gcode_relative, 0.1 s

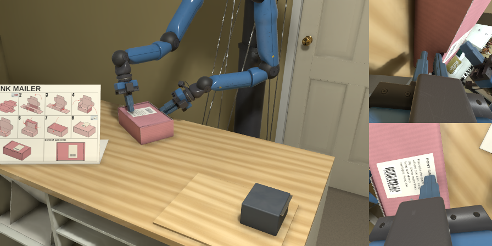R 622 38 96, 0 35 -94, 100 -2 0, 0. L 477 76 64, 77 -34 -54, 57 -1 82, 14. Base. Camera 1207 1395 737, -48 -76 -44, -84 54 0

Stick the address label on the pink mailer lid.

T1 G91 G1 X0.1 Y0.9 Z2.6
